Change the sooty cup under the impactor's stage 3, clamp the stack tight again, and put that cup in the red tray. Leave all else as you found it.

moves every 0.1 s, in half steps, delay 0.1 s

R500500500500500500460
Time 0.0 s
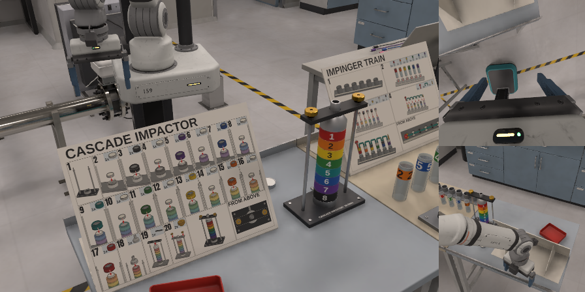C531 R424608501500600501404500471110e435495575

R510496500500500500460
R528488501498500500460
R556478504498498500460
R582468506498496500460
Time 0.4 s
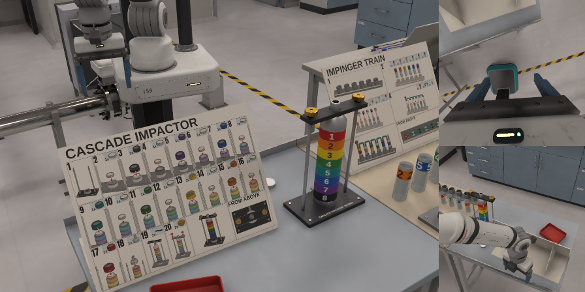C531 R428606500500600500404500471091e436494576

R600464507500494500460
R610464507500492500464
R614466507500492498500
R617468506500492498500
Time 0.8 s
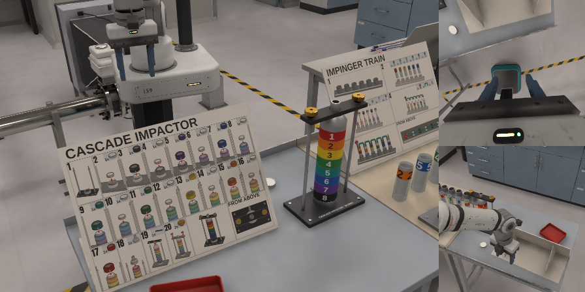C531 R449599502499600500406499466055e441493581

R618474508500492498500
R619478506500490498500
R618482508500490498500
R621484506500492498500
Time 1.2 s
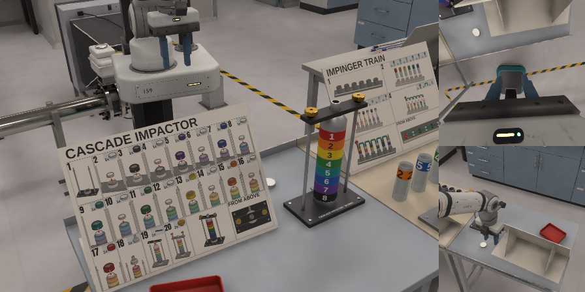C531 R474593503500600500408499460042e447493583

R621488506500492498500
R621494506500492500500
R621496506500490500500
R621498506500490498500
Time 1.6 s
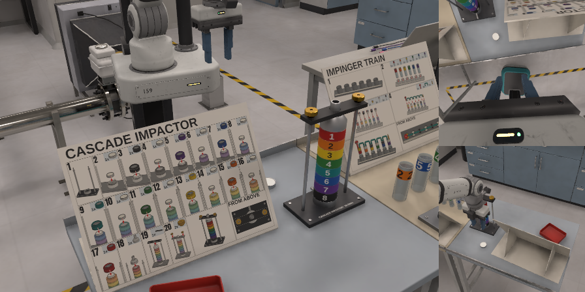C531 R499591504499600499411499455042e456495579

R616500508500492498500
R608500506500494498500
R590500505
R564500503
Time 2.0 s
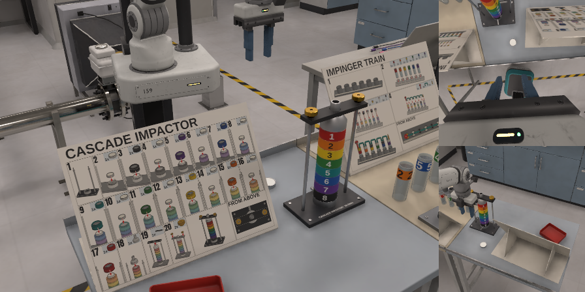C531 R523591505499600500413499450042e467499574

R534500502
R512500502
R502498500
hold
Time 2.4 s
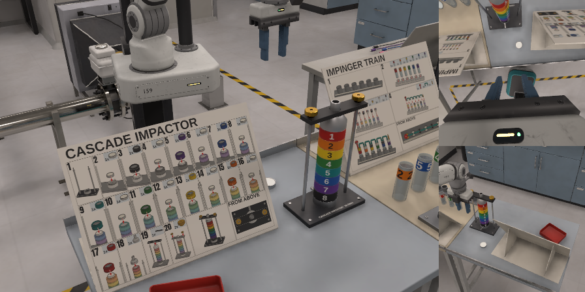C531 R529591505500600500413500450042e472502572

hold
B502500500
B509500500
B517500500
B525500500
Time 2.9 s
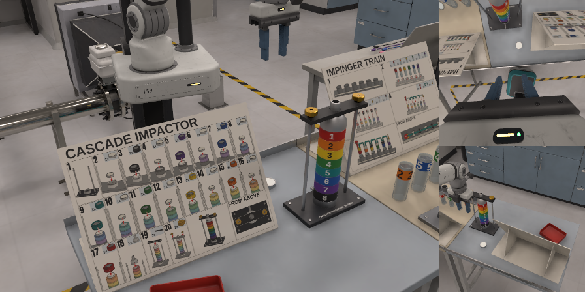C531 R530591504500600499413500450042e472501571

B533500500
B539500500
B543500500
B546500500
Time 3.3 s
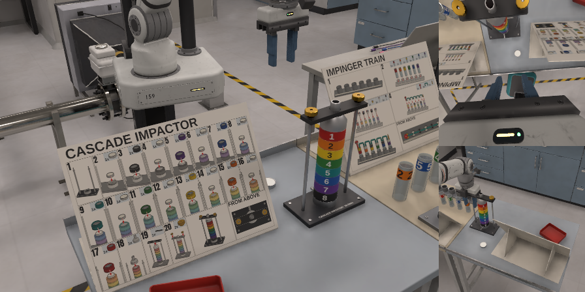C531 R533591494500600499413500450042e476501558

B547500500
B546500500
B544500500
B539500500
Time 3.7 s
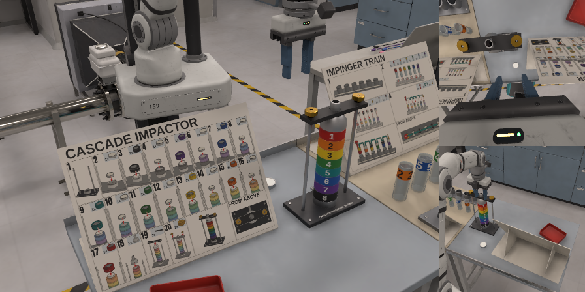C531 R539591473500600500413500450042e481501540

B533500500
B526500500
B518500500
hold
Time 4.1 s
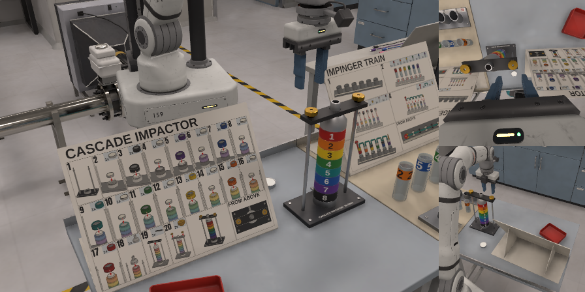C531 R543591459500600500413500450042e486501526

hold
hold
hold
hold
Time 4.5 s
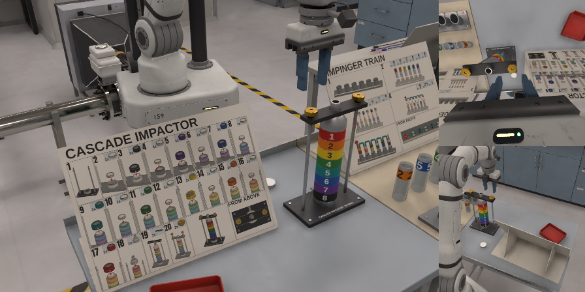C531 R544591458500600500413500450042e486501525

hold
hold
hold
R500510498500538500500
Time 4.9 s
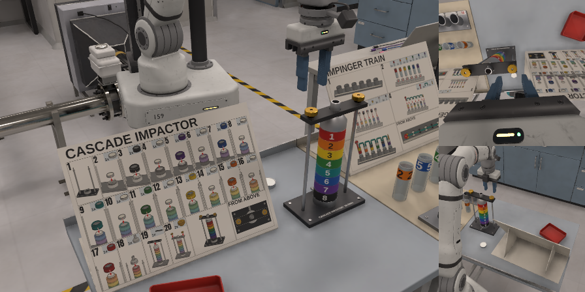C531 R544591458500600500413500450042e486501525

R500518498502578500500
R501522496502602500500
R501520496500610498500
R501518496500614498500
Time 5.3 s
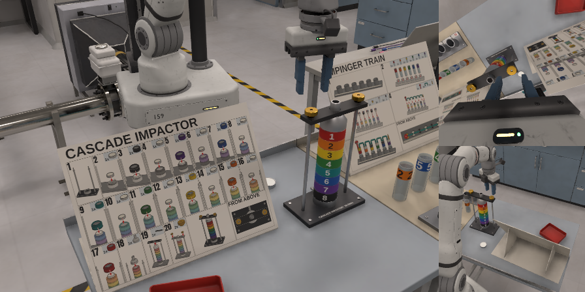C531 R544594457500600500401500484042e487502523

R500516498500616498500
R500518498502616500500
R500520498502614500500
R500518500500614500500
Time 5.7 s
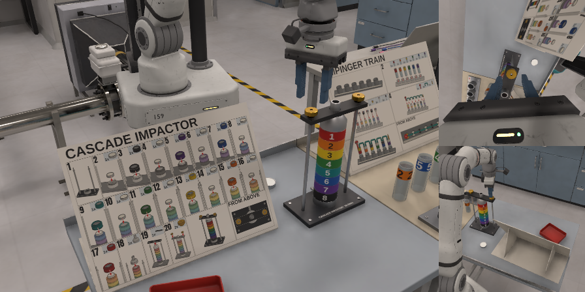C531 R544598456500600500428500569042e488503522

R500518500500616500500
R500518502500616498500
R500520500500614498500
R500520500500602500500
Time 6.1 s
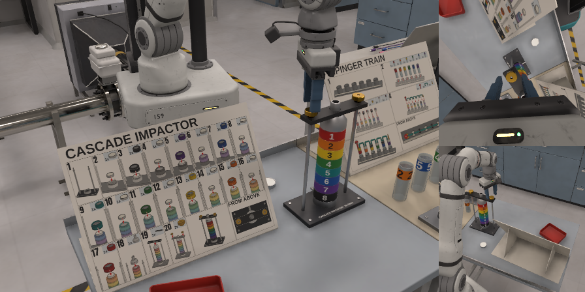C531 R544602456500600500503500600042e489504521

R500520500500586500500
R500514500500552500500
hold
hold
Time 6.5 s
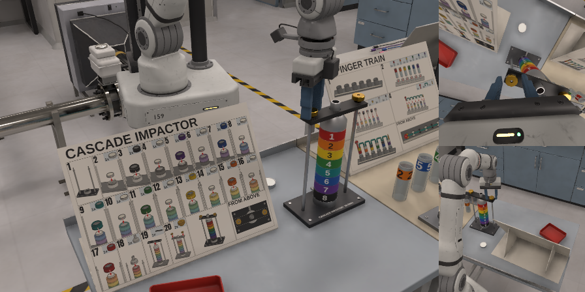C531 R544606456500600500559500581042e490505520

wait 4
R500500500500500500460
R500500500500500500460
R500500500500500500460
R500498500500500500460
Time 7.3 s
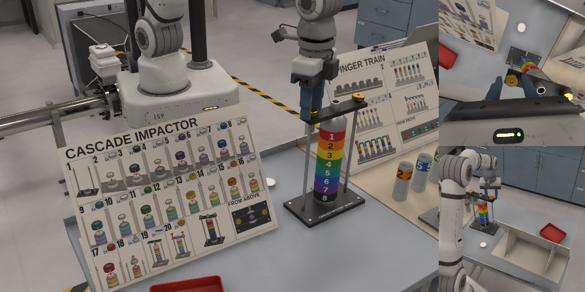C531 R544606456500600500559500580042e490505520

hold
hold
R500498500500474500500
R500496500500426500500
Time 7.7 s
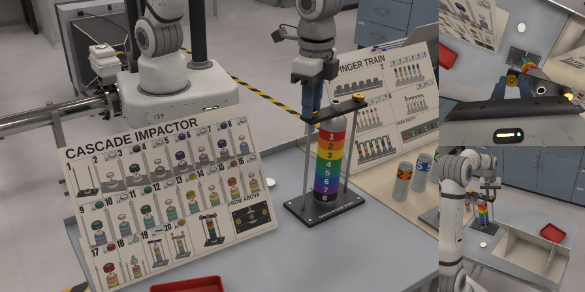C531 R544606456500600500559500580027e490505520

R500496500500390500500
R500494500498376500500
R500494500498374500500
R500492500498376500500
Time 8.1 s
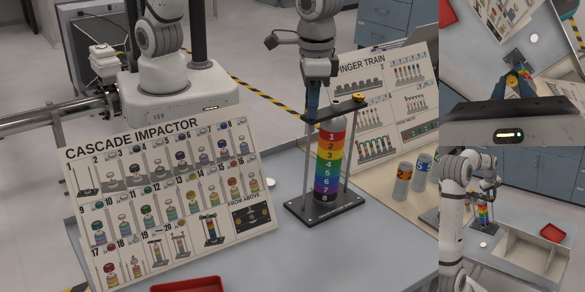C531 R544606456500600500496500600027e490505520

R500492500498376500500
R500492500498376500500
R500492500498376500500
R500492500498376500500
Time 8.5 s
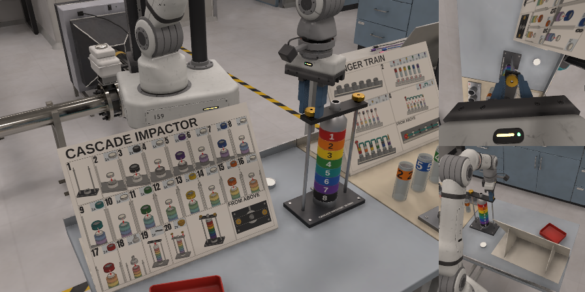C531 R544606456500600501419499559027e490505520

R500492500498374500500
R500492500498374500500
R500492502498376500500
R500492502498376500500
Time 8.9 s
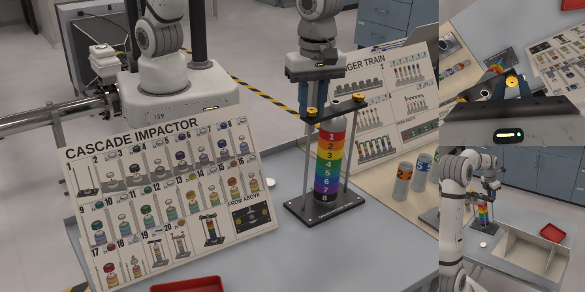C531 R544606456500600501404500473027e490505520

R500492502498376500500
R500492500498376500500
R500492500498376500500
R498492500498374500500
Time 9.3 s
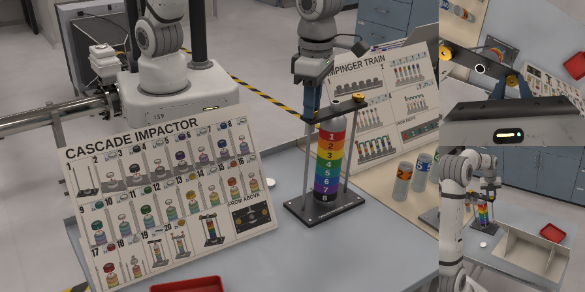C531 R544606456500600501460501408027e490505520

R498492500498374500500
R498492500496376499500
R498492500496376499500
R498492500498376500500
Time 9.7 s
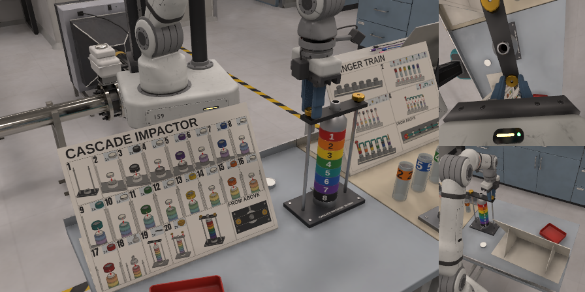C531 R544606456500600501547501412027e490505520

R498492500498376502500
R500492500498376500500
R500492500498374500500
R500492500498374500500
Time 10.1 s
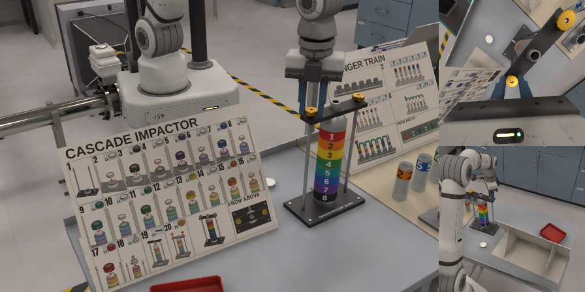C531 R544606456500600501598500482027e490505520

R500492498498402500500
R500492498498450500500
hold
hold
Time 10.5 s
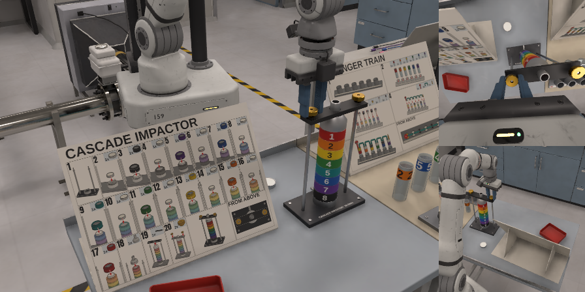C531 R544606456500600501588500547027e490505520

R500492500498502500510
R500492500498510500500
R500494500498552500500
R500498500500596500500
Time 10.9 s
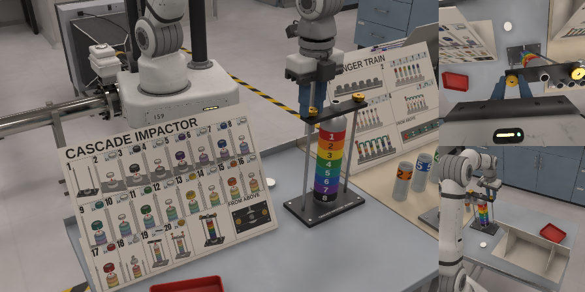C531 R544606456500600501588500547027e490505520

R500504500502620498500
R500504500502624498500
R498504502500624500500
R500504502500624500500
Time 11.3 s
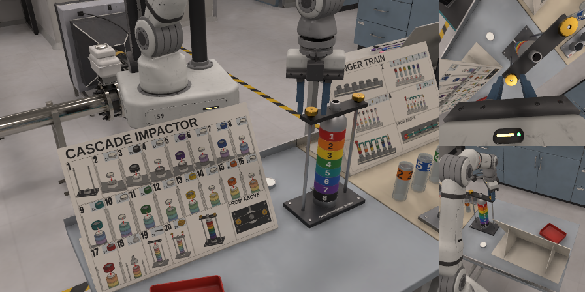C531 R544605456501600500595499470037e490505520

R500502502502624500500
R500500500502624500500
R498498500502624500500
R500500500500624498500
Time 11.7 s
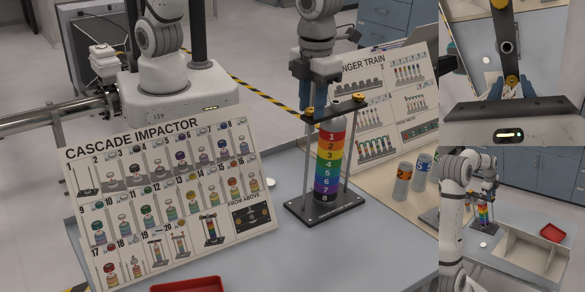C531 R544606456500600500536500407037e490505520

R500500500500626498500
R500500500500626500500
R500498500502624500500
R500500502502624498500
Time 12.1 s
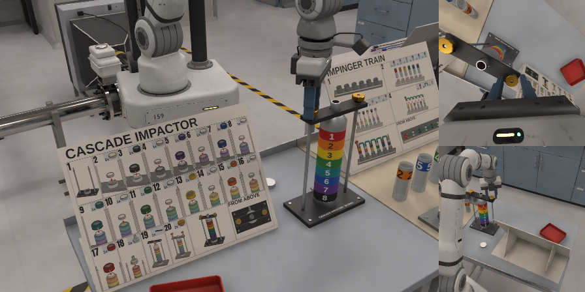C531 R544606456500600500449500414037e490505520

R500500502500624498500
R500500500500624500500
R500498500502624500500
R500498500502624498500
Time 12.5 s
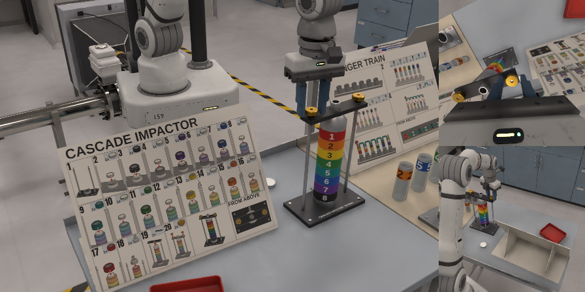C531 R544606456500600500401500486037e490505520

R498500500500624498500
R500500500500624500500
R500500500500624500500
R500500500500624498500
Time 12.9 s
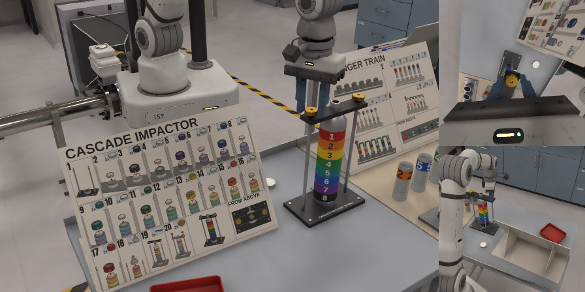C531 R544606456500600500420500560037e490505520

R500498502500624498500
R500498500502624498500
R500500500502624500500
R500500500500616500500
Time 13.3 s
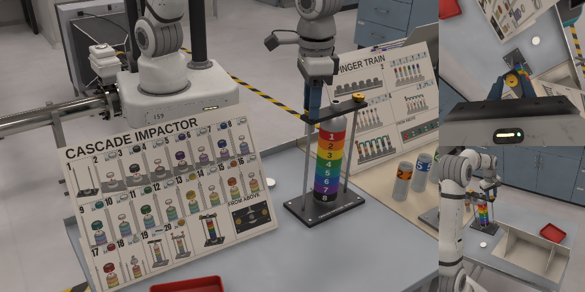C531 R544606456500600500508500600037e490505520

R500500500500576500500
hold
hold
hold
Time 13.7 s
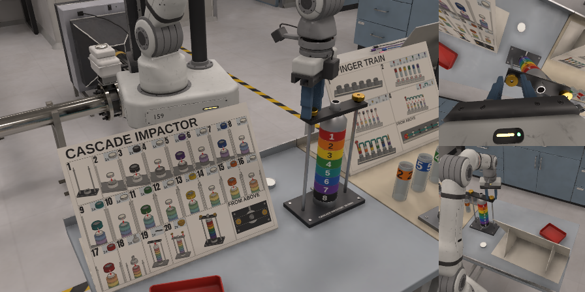C531 R544606456500600500560500580037e490505520

R500498502500500500463
hold
hold
R500500500
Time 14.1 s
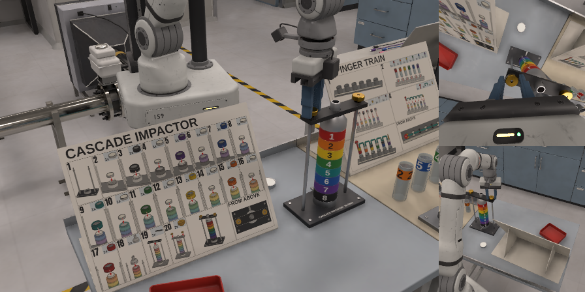C531 R544606456500600500560500580028e490505520

hold
hold
R500500500500492500500
R500498500500450500500
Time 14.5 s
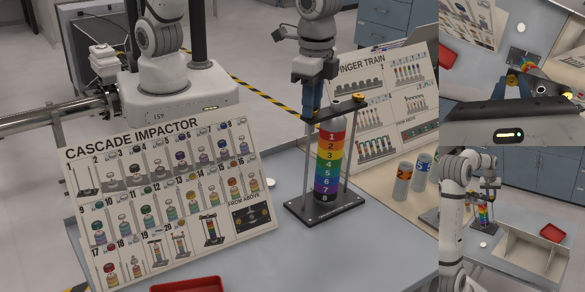C531 R544606456500600500559500581026e490505520

R500498500498404500500
R500496500498380500500
R500496500498376500500
R500494500498376502500
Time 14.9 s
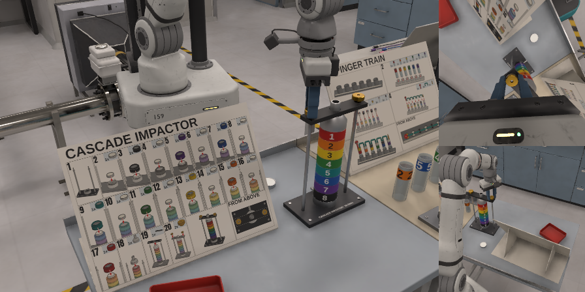C531 R544606456500600501507499600026e490505520

R500494500498376502500
R500492500498376500500
R500492500498376500500
R500492500498376500500
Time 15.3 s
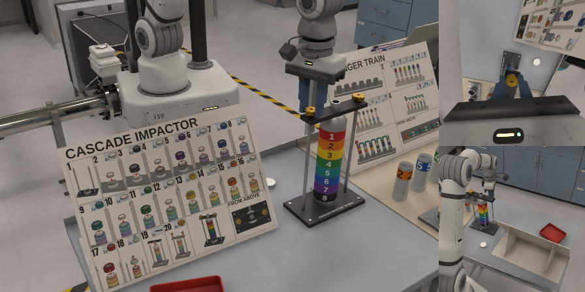C531 R544606456500600500419499559026e490505520

R500492500498376500500
R500492500498376500500
R500492500498374500500
R500492500498374500500
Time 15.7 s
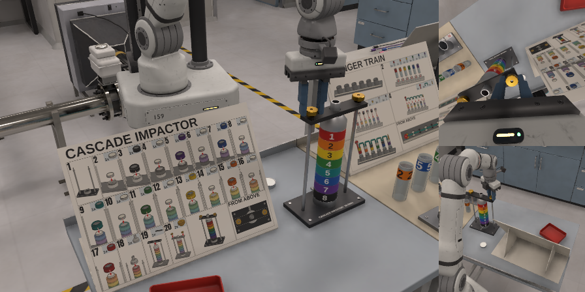C531 R544606456500600500403500474026e490505520

R500492500498376500500
R500492500498376500500
R500492500498376502500
R500492500498376502500
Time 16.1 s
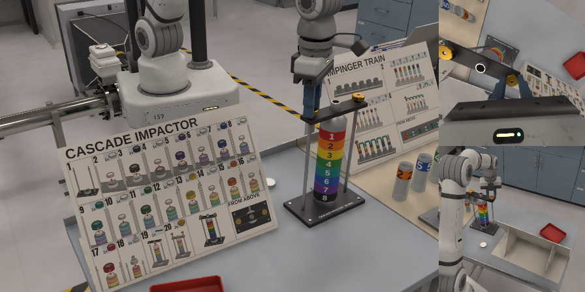C531 R544606456500600500450501413026e490505520

R500492500498376500500
R500492500498374500500
R500492500498374500500
R500492500498376500500
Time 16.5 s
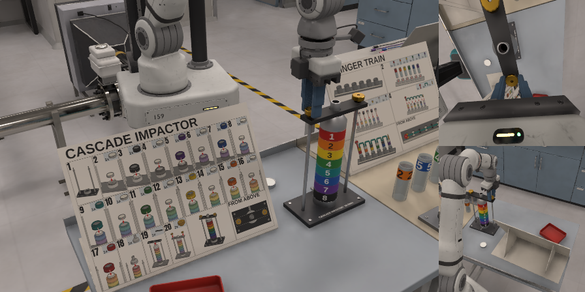C531 R544606456500600501547501412026e490505520

R500492500498376500500
R500492500498376500500
R500492500496376499500
R500492500498376500500
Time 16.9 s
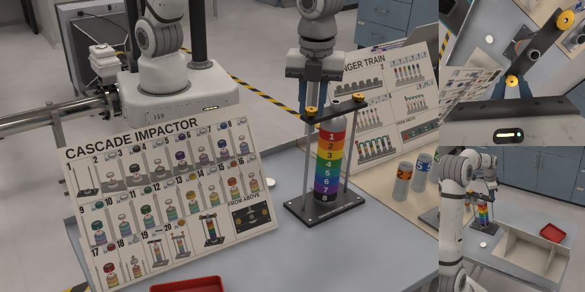C531 R544606456500600501596501471026e490505520

R500494500498384500500
R500494500498424500500
hold
hold
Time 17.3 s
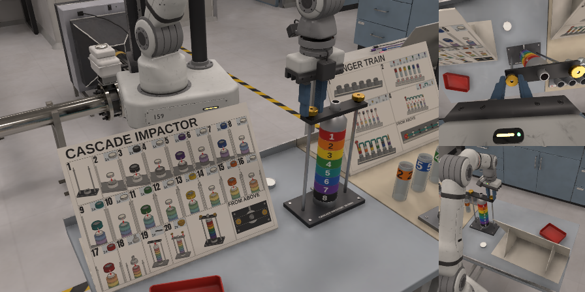C531 R544606456500600500589500545026e490505520

R500494500500500500500
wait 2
R500494500500502500511
R500494500500510500500
R500494500500552500500
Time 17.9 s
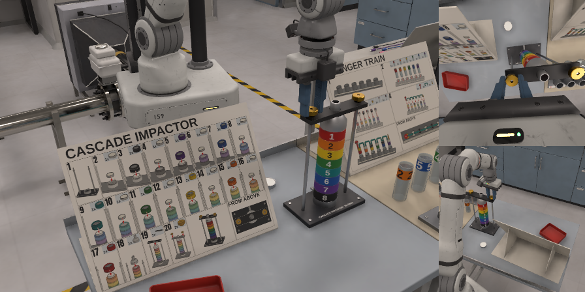C531 R544605456500600500588500547026e490505520

R500498502500596498500
R500504502500620498500
R498504500502624500500
R498504500502624500500
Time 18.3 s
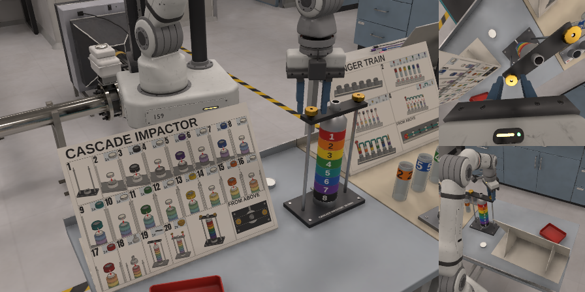C531 R544605456500600500598499481037e490505520

R500504500502624500500
R500502502500624500500
R500500502500624498500
R500500502500624498500
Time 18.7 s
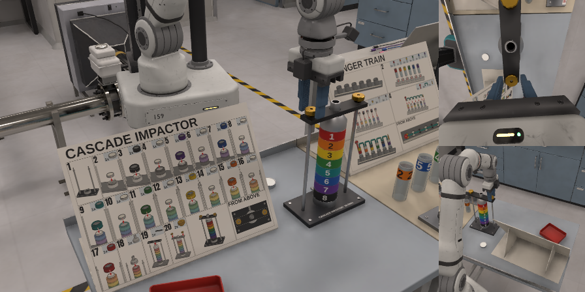C531 R544606456500600500546500411037e490505520

R498498500502624498500
R500498500502624500500
R500500500502624500500
R500500500500624500500
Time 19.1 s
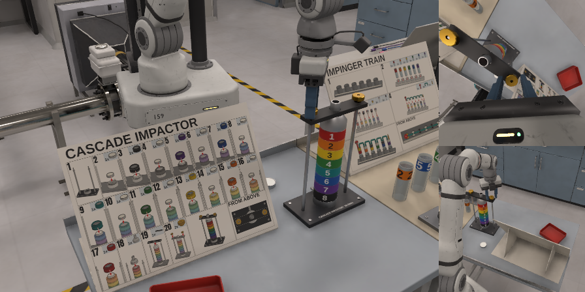C531 R544605456500600500460500408037e490505520

R500500500500626498500
R500500500500624498500
R500500500502624498500
R500498500502624500500
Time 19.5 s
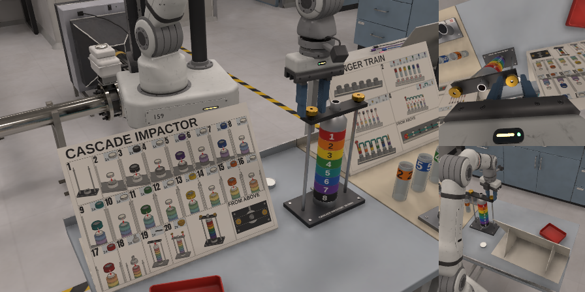C531 R544606456500600500403500474037e490505520

R500498500502624500500
R500500502500624498500
R500500502500624498500
R500500500500624500500
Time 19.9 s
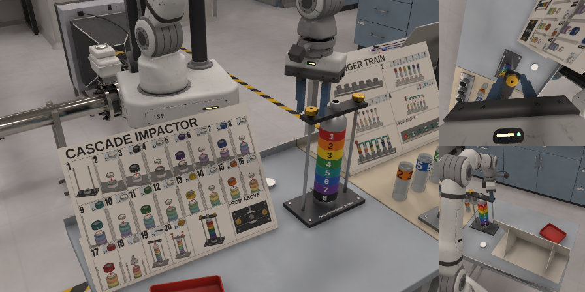C531 R544606456500600500414500550037e490505520

R500500500500624500500
R500500500500624498500
R498498500500626498500
R498498500502626498500
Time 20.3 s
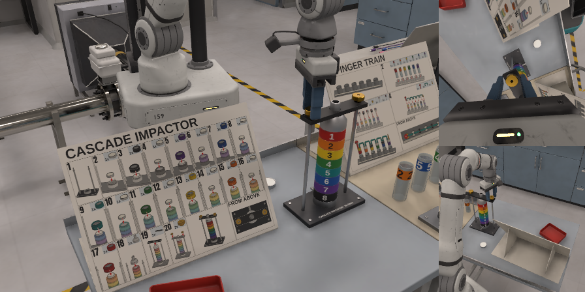C531 R544606456500600500496500600037e490505520

R500500500502616500500
R500500500500574500500
hold
R500498502500504500500
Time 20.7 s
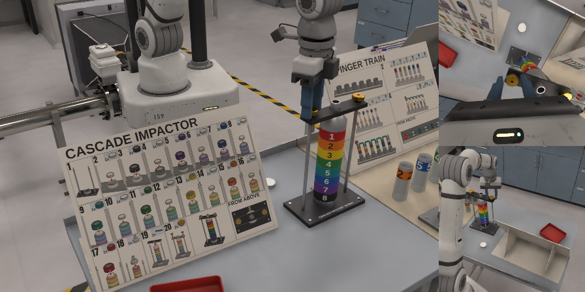C531 R544606456500600500558500582037e490505520

hold
R502500500
R500500500500500500463
R500500500
hold
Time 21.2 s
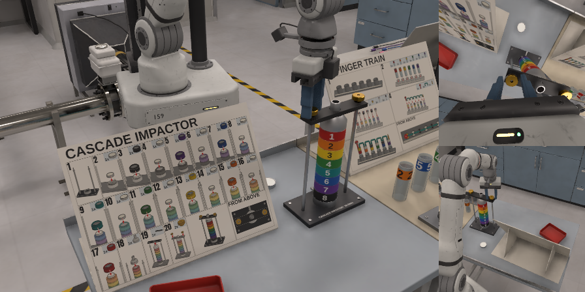C531 R544606456500600500559500580037e490505520

hold
hold
hold
R500500500500492500500
